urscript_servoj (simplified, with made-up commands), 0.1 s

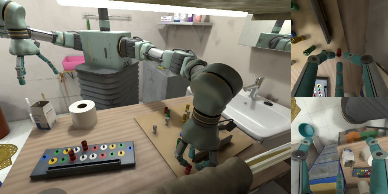R joints 105 25 -83 103 -117 124 127, 449 -81 202, 0 0 -100, 0 100 0, 142, tips 0 -82 147, 71 41 147, -71 41 147. L joints 85 63 -75 49 -139 119 11, 497 628 68, 0 0 -100, 41 91 0, 25, tips 0 21 146, 18 -11 147, -18 -10 147. Torso joints 257. Base. Camera 784 590 413, -81 -32 -48, -38 92 3
right: servoj([1.8376, 0.4426, -1.4433, 1.8035, -2.0377, 2.1705, 2.2146])
right: rq_move(0)
right: set_thumb([0.000, -0.082, 0.147])
right: set_index([0.071, 0.041, 0.147])
right: set_middle([-0.071, 0.041, 0.147])
left: servoj([1.4835, 1.0957, -1.3031, 0.8565, -2.4323, 2.0768, 0.1873])
left: rq_move(210)
left: set_thumb([0.000, 0.021, 0.146])
left: set_index([0.018, -0.011, 0.147])
left: set_middle([-0.018, -0.010, 0.147])
set_torso([0.257])
set_base([0.000, 0.000, 0.0000])

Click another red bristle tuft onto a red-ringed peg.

left: servoj([1.4650, 1.0973, -1.2941, 0.8659, -2.4243, 2.0624, 0.2027])
left: set_index([0.018, -0.011, 0.146])
left: set_middle([-0.018, -0.010, 0.146])
